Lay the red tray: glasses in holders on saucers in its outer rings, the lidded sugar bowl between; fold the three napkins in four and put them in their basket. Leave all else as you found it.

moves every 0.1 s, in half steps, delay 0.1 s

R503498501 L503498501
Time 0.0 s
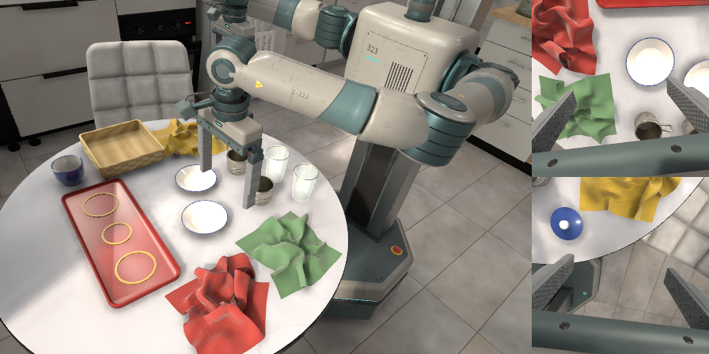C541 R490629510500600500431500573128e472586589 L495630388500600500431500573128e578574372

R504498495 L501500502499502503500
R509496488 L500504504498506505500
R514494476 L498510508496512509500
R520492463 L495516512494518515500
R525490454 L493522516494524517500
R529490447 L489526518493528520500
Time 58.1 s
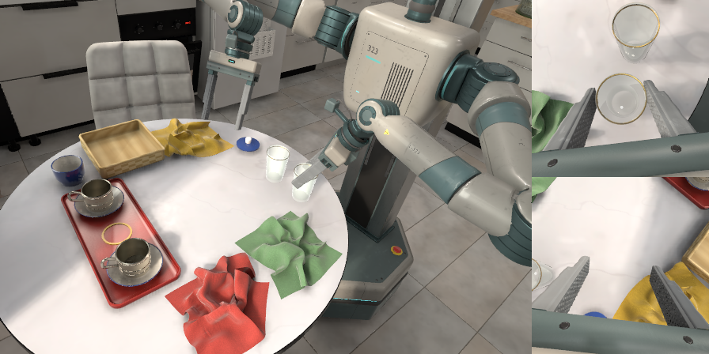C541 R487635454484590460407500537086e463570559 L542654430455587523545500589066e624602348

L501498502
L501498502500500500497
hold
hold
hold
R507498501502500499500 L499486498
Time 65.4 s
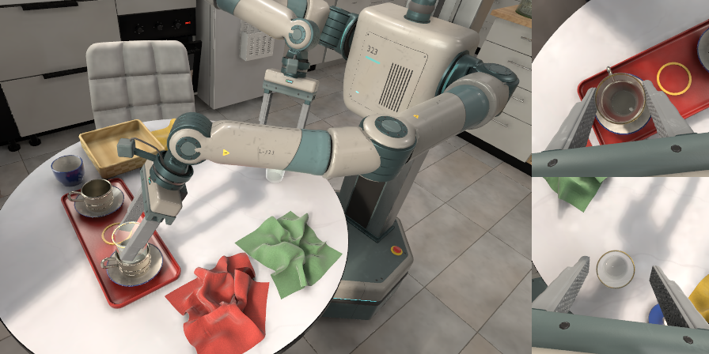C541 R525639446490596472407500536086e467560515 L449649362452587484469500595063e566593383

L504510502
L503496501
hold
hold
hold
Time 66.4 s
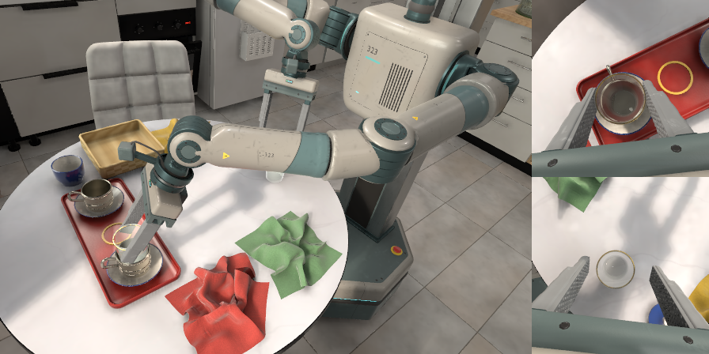C541 R525639446490596473407500536086e467560515 L449650362453587484469500595063e566594383

hold
hold
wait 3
L505496502
hold
hold
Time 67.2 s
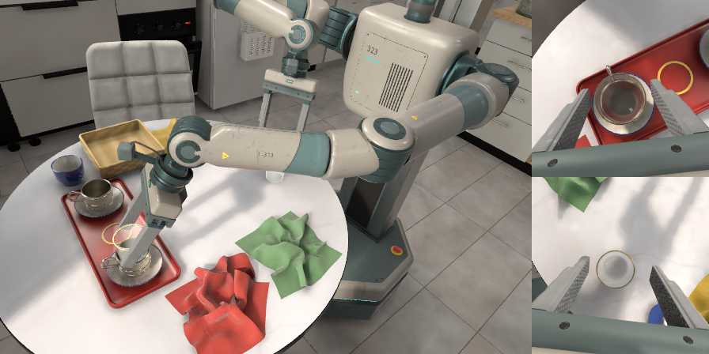C541 R525639446490596472407500536086e467560515 L449650362453587484469500595084e566594383

hold
R503500501 L509484504
R503504501 L516470505
R503508498 L526448506
R503510498 L536436507502498499503
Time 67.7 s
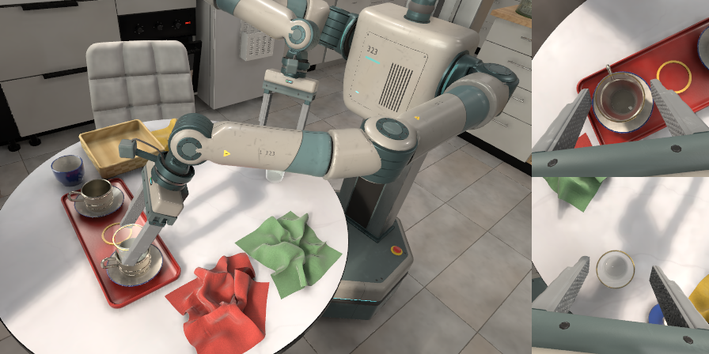C541 R525639446490596472407500536086e467560515 L450648363453587484469500595084e567593382

R505512497 L552432510502496496500
R504514500 L568436510503494494503
R504514500 L587450511506490490500e553466452
R503516498 L602462509507488487503
R503516498 L611472509507486484500
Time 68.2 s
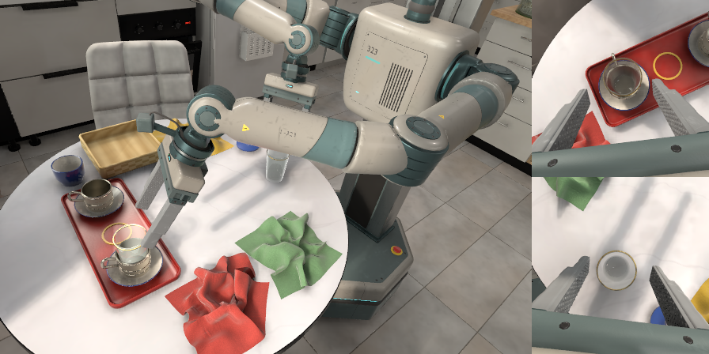C541 R525642446490596472407500537086e466562514 L460636364455588484465500594089e575586373

R503516498 L615476508509484483504
R503516498 L615478508509484483500
R503516498 L615478508508484482503
R503514498 L616478510510484481500e550480467
R503514498 L616478510510484481505e551480469
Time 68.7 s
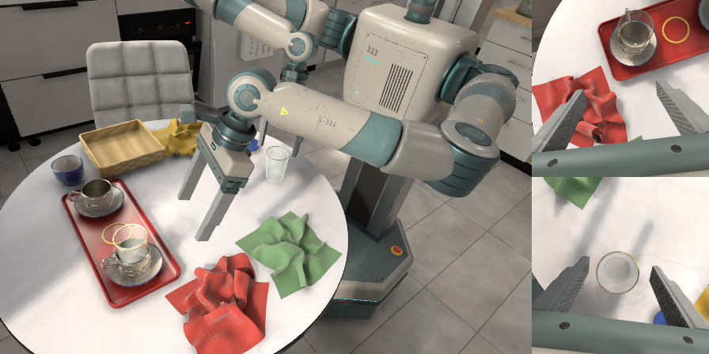C541 R526646445490596473407500536086e466565512 L483631366467593484455499589099e589581363

R503516501 L615482513510484481500e552482470
R503516501 L616488517511484480508e553486472
R503516501 L616494522513482479500
R502516499 L615496525514482480507
R502516499 L617498528516482479500
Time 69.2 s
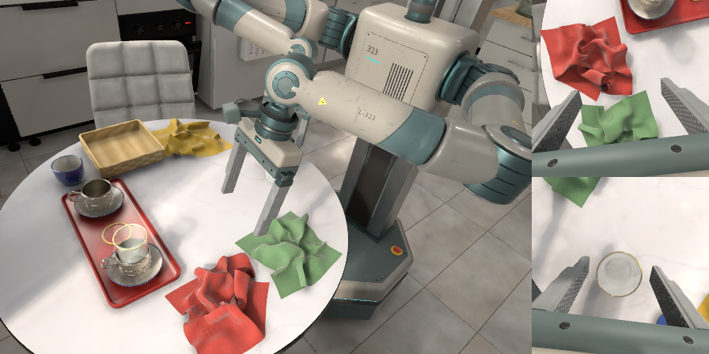C541 R526650445490596473407500536086e465568511 L507628369480597488445499583112e601577356

R503516501 L615500529516482479506
R503514501 L610500528516482479500
R503512501 L599500524512484481503
R501510502 L581500521512486484500e536498487
R501508502 L561500518509490488500
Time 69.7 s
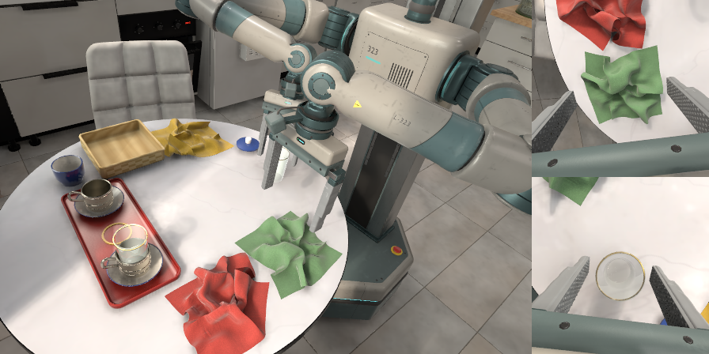C541 R526653444490596473407500536086e465571510 L530628375494600496434499575128e613578351

L539500512
hold
hold
hold
hold
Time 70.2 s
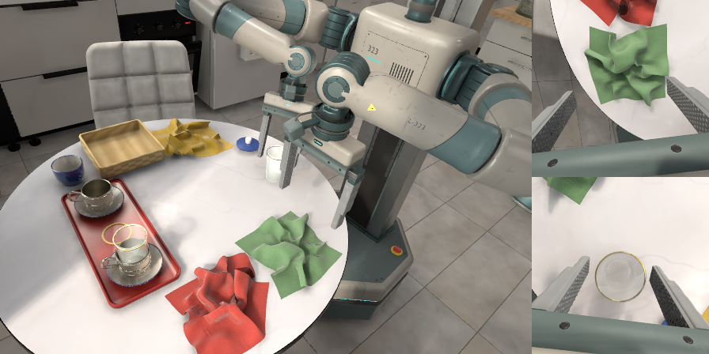C541 R526654444490596473407500536086e465571509 L538628377499600500431499572128e617577350

hold
hold
L498498501
hold
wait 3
R500498500500500500497
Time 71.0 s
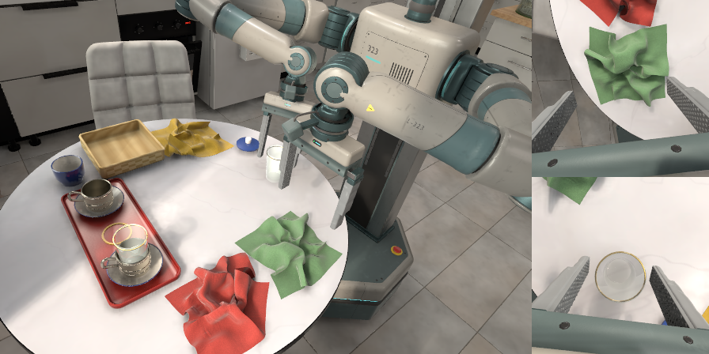C541 R526654444490596473407500536086e465571509 L537628377500600500431499572128e616577350

hold
R501498502500500500497
hold
R503498501500500500497
hold
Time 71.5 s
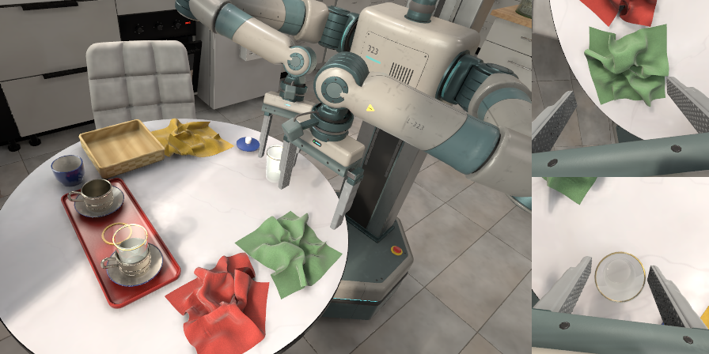C541 R526654444490596473407500536080e465571509 L537628377499600500431499572128e616577350

R501500502500500500497
R501500502 L501498502
R501500502500500500497
hold
R501498502500500500497
